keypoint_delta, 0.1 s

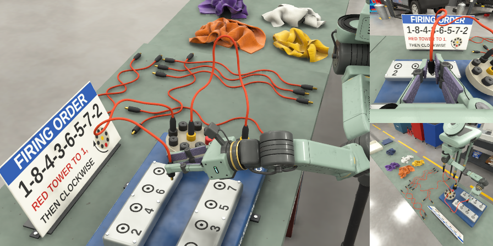R -21 735 903, -85 42 32, 35 -1 94, 15. Base. Camera 911, 0 57 82, 100 0 0

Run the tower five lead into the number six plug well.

R491528513501491511490492484 B500500500
